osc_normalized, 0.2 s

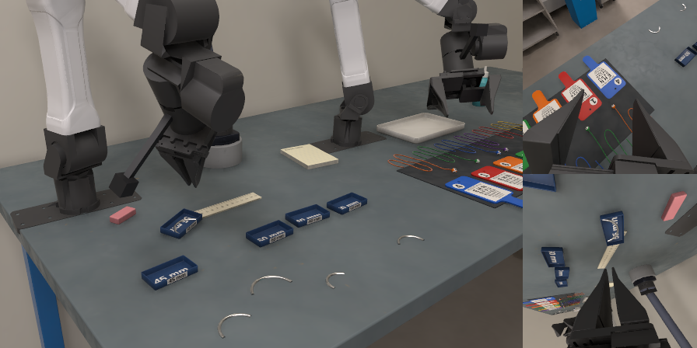R 243 -179 86, -39 44 -81, -83 -54 10, 8. L 314 359 129, 57 -42 -71, -69 -71 -14, 75. Camera 857 -477 381, -76 52 -39, 56 83 1

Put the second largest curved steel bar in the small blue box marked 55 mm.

done
